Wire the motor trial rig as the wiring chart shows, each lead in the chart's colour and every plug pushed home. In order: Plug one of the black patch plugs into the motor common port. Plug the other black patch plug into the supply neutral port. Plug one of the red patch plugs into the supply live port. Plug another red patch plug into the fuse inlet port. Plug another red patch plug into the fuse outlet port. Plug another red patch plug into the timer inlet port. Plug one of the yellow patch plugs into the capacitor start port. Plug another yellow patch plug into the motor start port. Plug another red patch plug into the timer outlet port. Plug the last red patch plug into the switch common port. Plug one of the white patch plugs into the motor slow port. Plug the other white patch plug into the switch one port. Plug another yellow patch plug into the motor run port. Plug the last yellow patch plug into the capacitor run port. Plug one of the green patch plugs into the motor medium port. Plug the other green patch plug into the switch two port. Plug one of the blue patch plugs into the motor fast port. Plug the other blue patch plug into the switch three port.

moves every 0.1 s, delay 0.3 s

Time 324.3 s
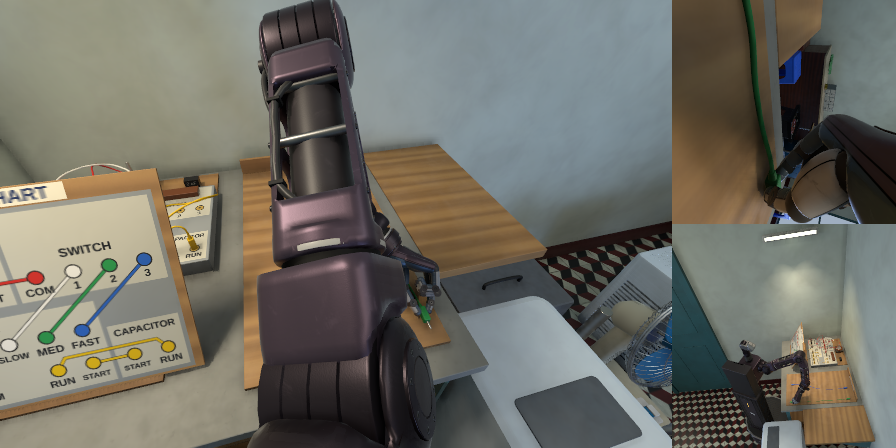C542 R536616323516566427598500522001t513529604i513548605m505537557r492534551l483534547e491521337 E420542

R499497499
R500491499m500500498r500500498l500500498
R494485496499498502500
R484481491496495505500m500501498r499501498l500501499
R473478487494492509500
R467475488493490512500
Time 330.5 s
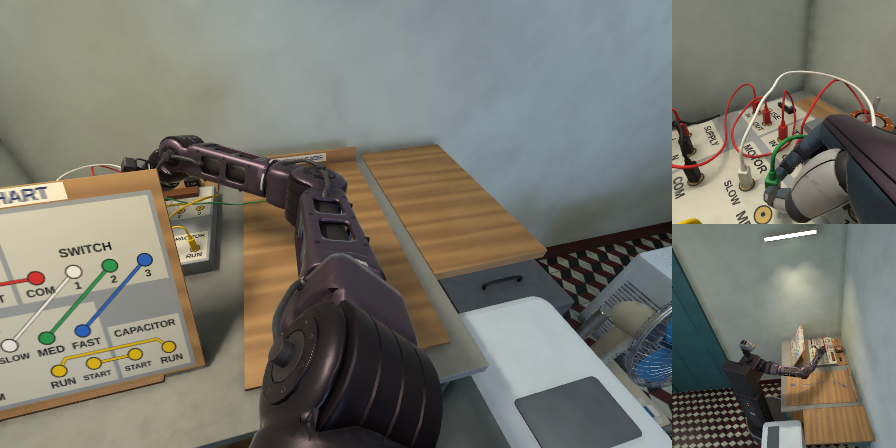C542 R393599363458576451422498563002t513529604i513548605m505538553r491535547l482535543e491572343 E420542

R500504496
R500504498
R500504498
R500504499
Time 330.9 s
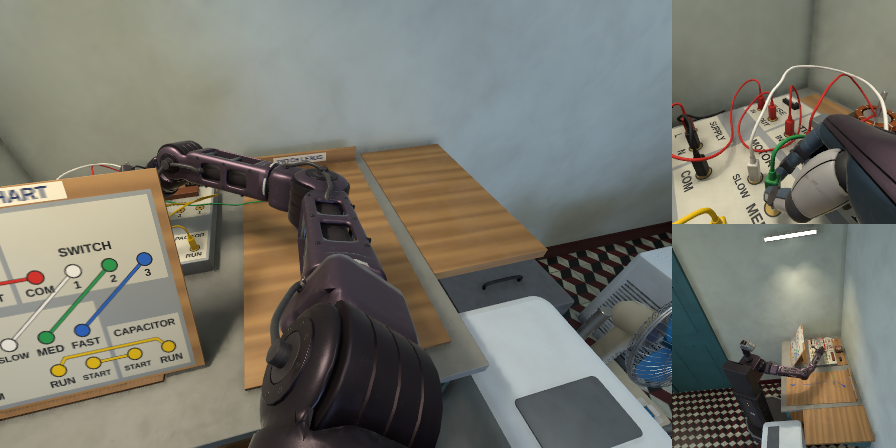C542 R392601360458576451422498563002t513529604i513548605m505538553r491535547l482535543e492573343 E420542

R500504499
R500504499
R500503499
R501502499
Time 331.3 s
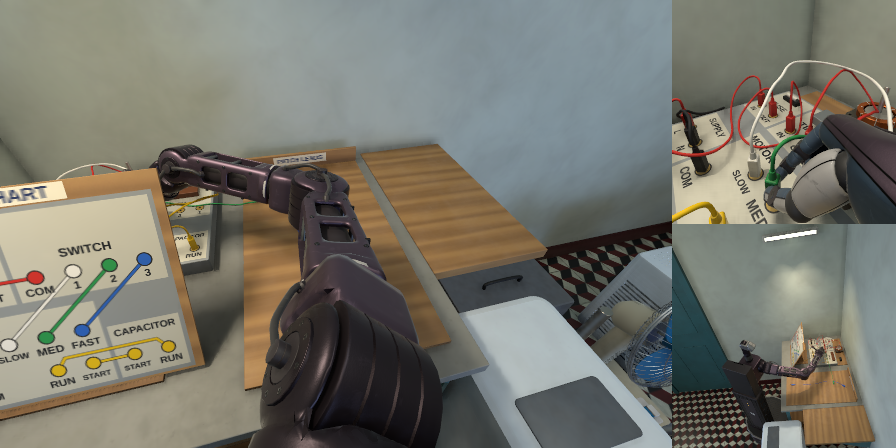C542 R392603360458576451422498563001t513529604i513548605m505538553r491535547l482535543e492574343 E420542

hold
hold
R500501498
hold
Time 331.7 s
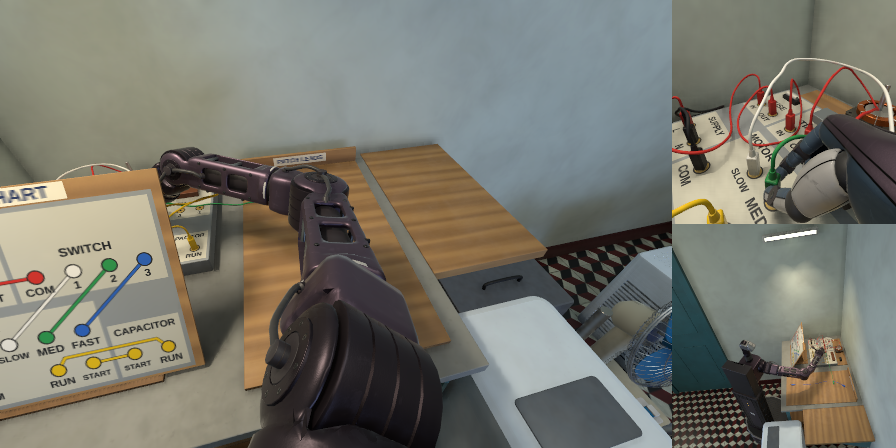C542 R392604360458576451422498563001t513529604i513548605m505538553r491535547l482535543e492574343 E420542

R500502498t502521491i504478489r500501500
R500504498t503526488i506472485
R499506498t503527487
R499508498
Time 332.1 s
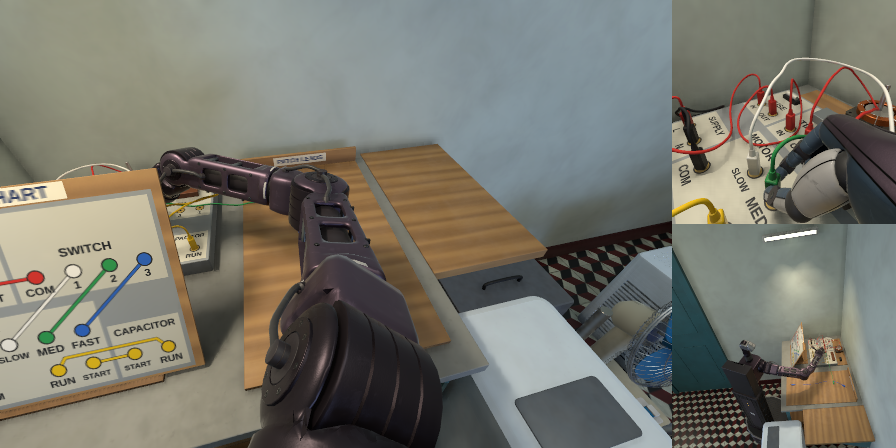C542 R392604360458576451422498563001t513529604i514548605m505538553r491535547l482535543e492574343 E420542

R500509498
R500510498
R500512498
R499513498
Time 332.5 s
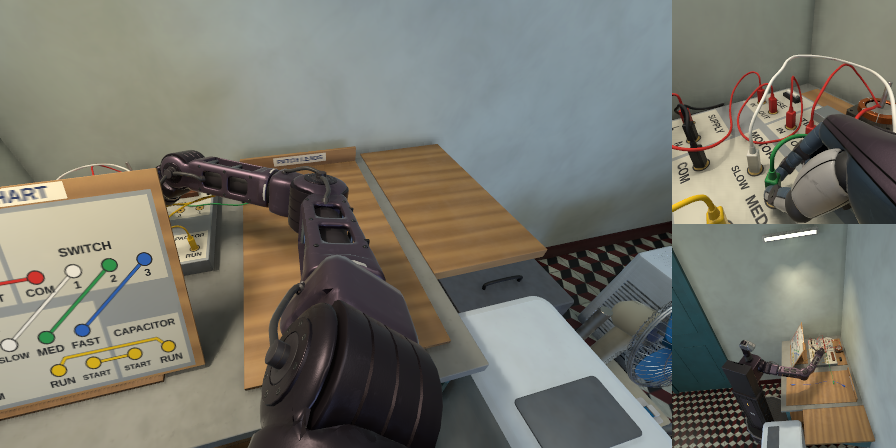C542 R392606360457576451422497563001t513530604i513548605m505538553r492536547l482535543e491575343 E420542

R499511498
hold
hold
R500504498500499499500t502524489i505475487m500500501r500500501l500499501
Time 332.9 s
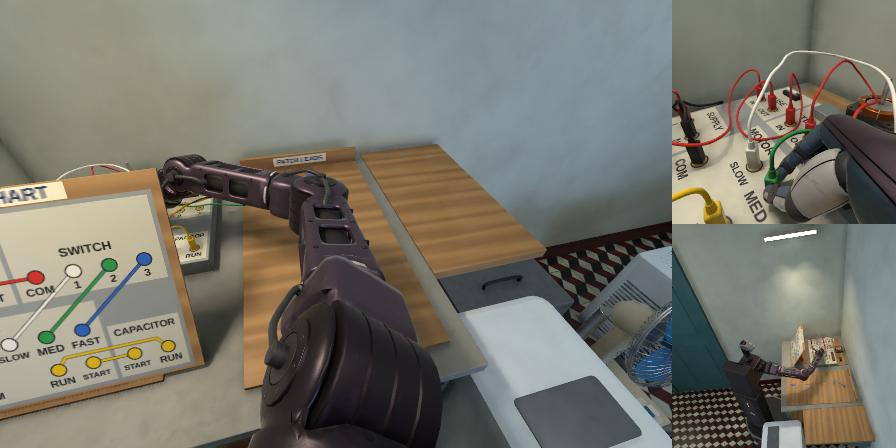C542 R392607360457576451423497563000t514530604i513548605m505538553r492536547l482535543e491576343 E420542

R500499499500500500500t500512495i502487494m500498503r500499503l501498502
R500499499t499498500i500502499m500499505r500498507l500499504
R501498499t498493501i499508500m500499505r500499505l500499504
R506494503t499493501i499509500m500500504l500499503
R511489508t499493501i499508501r500500502l500500502
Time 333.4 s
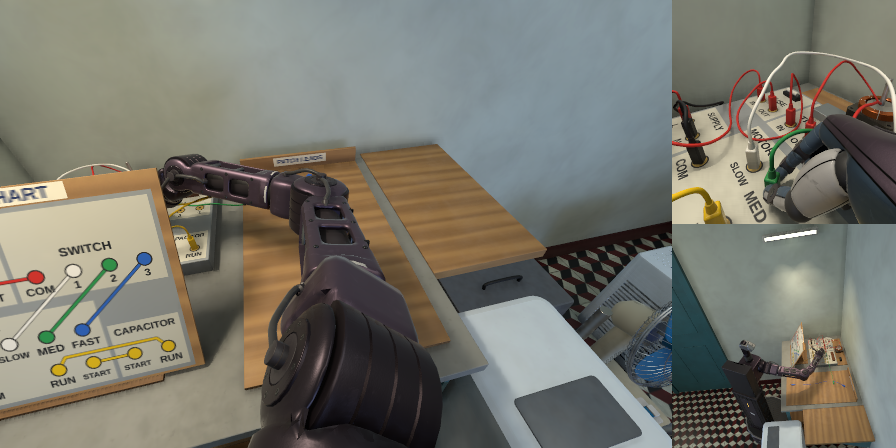C542 R392606360457575451422497563001t514529604i513548605m505537554r492535549l482534544e492575342 E420542

R521484510t500497500i500504500m500500502
R529482509m500500502r500500502l500500501
R538476509t500501500i500499500l500500501
R541469508501500499500m500500502r500500501
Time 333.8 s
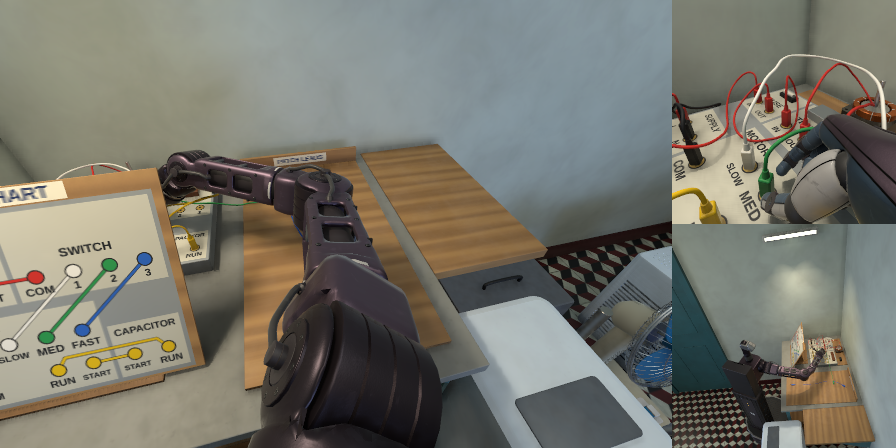C542 R395604362457575451423497563012t512522605i512557605m506537559r492534553l482533548e496572344 E420542

R529465504505504495500l501500501
R515465499508508490500i500499500e509443496
R507467496510510487500e499444492
R508469496511510486500
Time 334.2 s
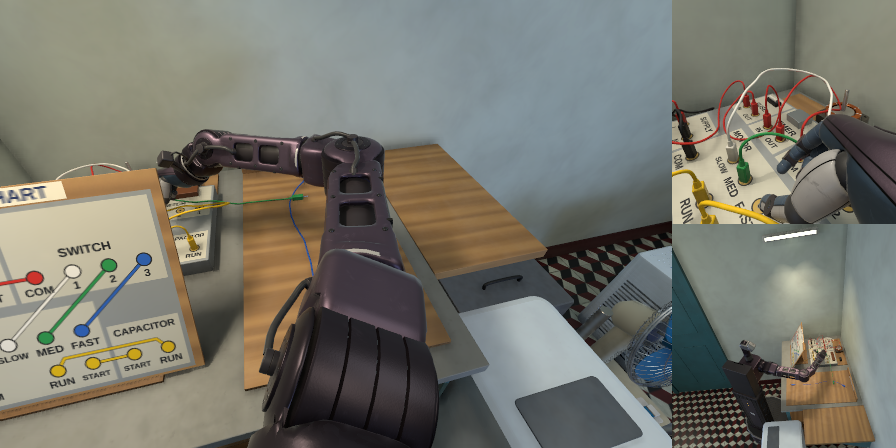C542 R410594366457577452423497564012t512522605i513557605m506536561r492534555l481534549e508550345 E420542

R513474498510509485500l500499501
R519479502510509485500
R526486507509510485500
R531492511509509484500
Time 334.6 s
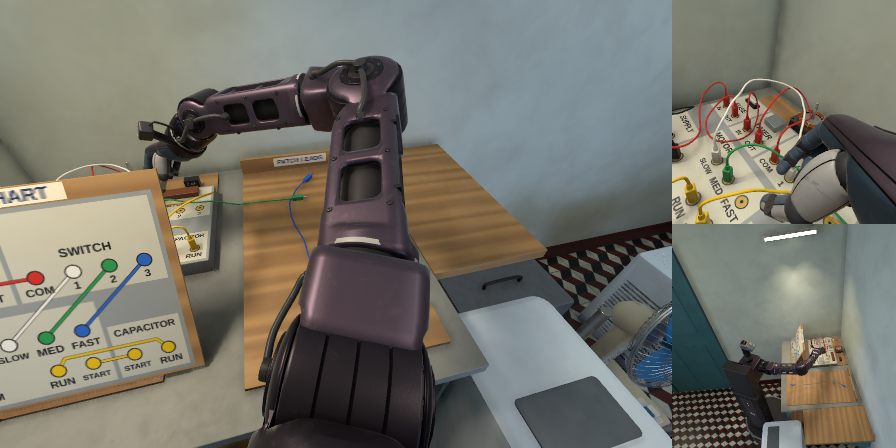C542 R415581366466589469432500574012t513523605i513557605m506536562r492534555l482533549e508526340 E420542

R536498515509509484500
R539503517509508483500
R541507520508508483500
R542511521508508483500
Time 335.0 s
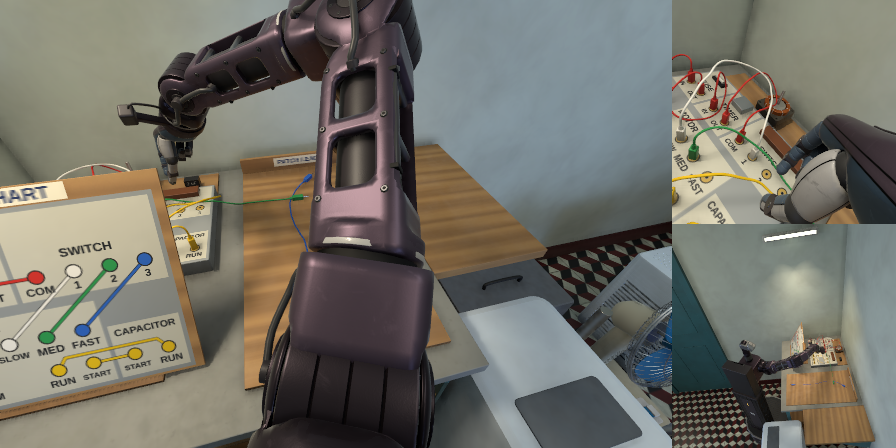C542 R426577370484597485443503582012t512522605i513557605m506536562r492534555l482532550e507512333 E420542

R542515523508507482500
R541517524508507482500
R539519525508507482500e482498499
R537521524508506482500e479502502
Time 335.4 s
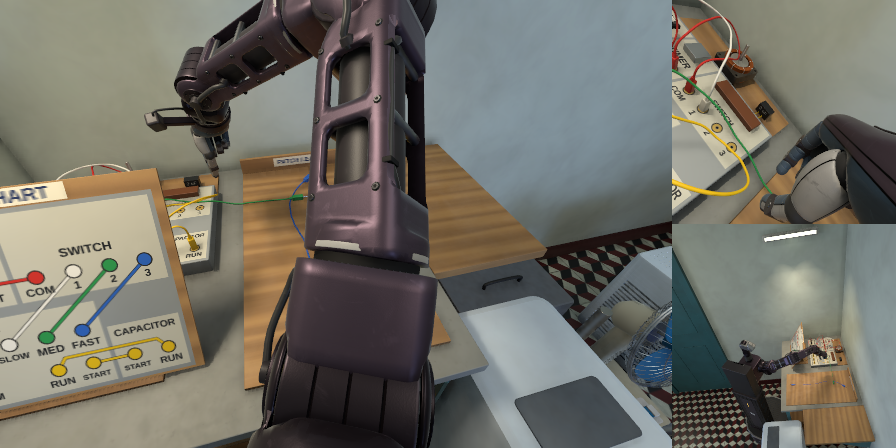C542 R444581379506600497454506589012t512522605i513557605m506536562r492534555l482532550e506507329 E420542

R533521523508505482500
R530522522508505481500
R526522521508505481500
R521521519508505482500
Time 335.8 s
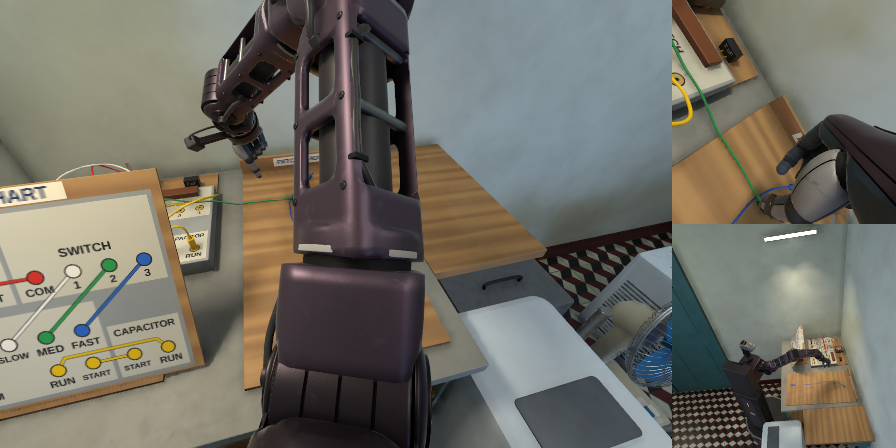C542 R460588390531595506463506593012t512522605i513557605m506536562r492534555l482532550e498508330 E420542

R514521516509504482500
R509520514509503482500
R503519510508503482500
R499518506507503485500
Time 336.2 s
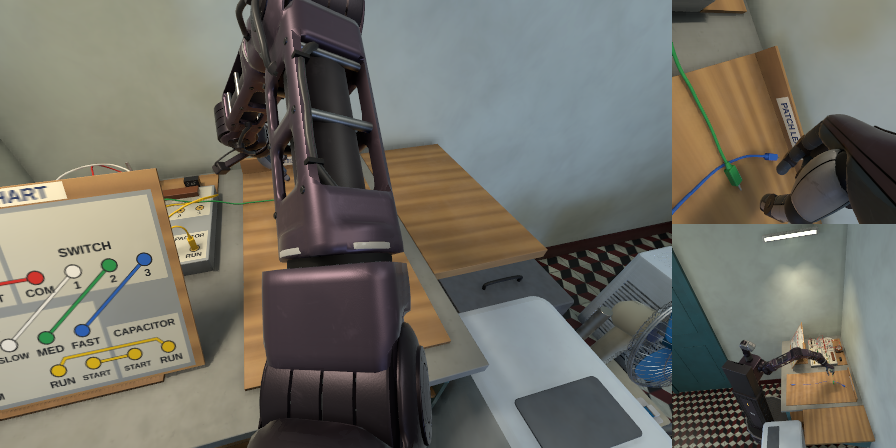C542 R471597399554583512472505596012t512522605i513557605m506536562r492534555l482532550e487515333 E420542

R498512502504502491500
hold
hold
hold
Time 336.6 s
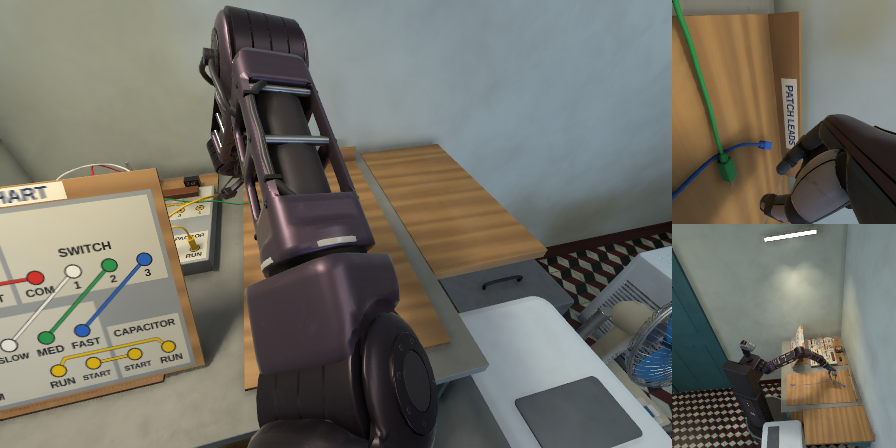C542 R473604403572567517476501597012t512522605i513557605m506536562r492534555l482532550e476525335 E420542

hold
R499507499500500501500
R498515498500500502500
R498520499500500503500
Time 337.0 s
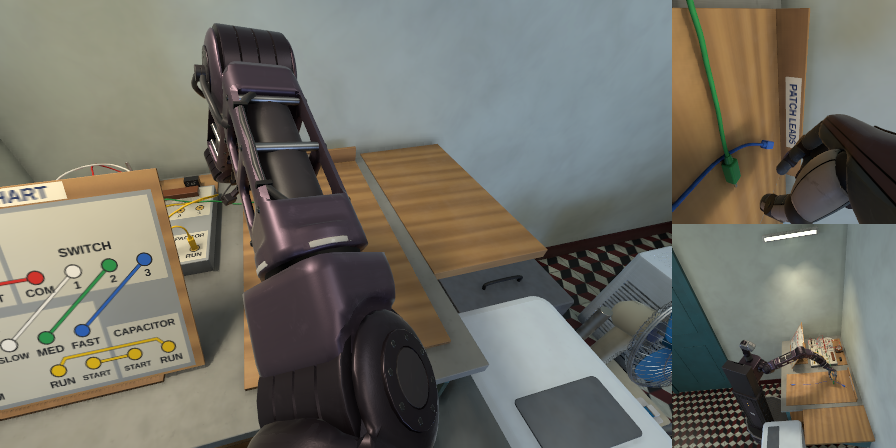C542 R473605403573566517477501597012t512522605i513557605m506536562r492534555l482532550e476525335 E420542

R498520499
R500517499500500502500
R501512499
R501506499
